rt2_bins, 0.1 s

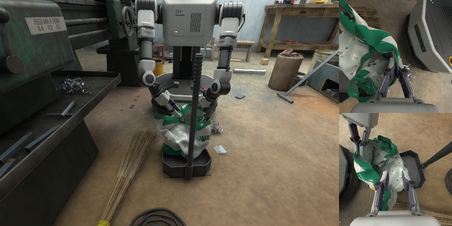R 586 -34 310, -6 63 -77, 100 1 -8, 34. L 465 66 280, -49 -45 -75, -87 34 36, 2. Camera 1303 -1 733, -85 -8 -52, -10 100 0

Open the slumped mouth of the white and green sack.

0 126 130 125 124 135 124 165 128 128 128 128 128 128 255
